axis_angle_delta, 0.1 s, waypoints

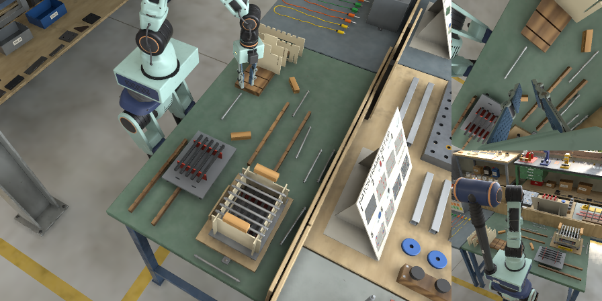R 343 119 185, 0 -1 -100, 63 78 0, 28. Base. Camera 797 -844 1231, -28 50 -82, 87 49 0

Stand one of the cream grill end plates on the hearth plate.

position: -0.7 5.3 0.7; rotation: 0.08 -0.02 1.00 8.0
base: 0.0 0.0 0.0
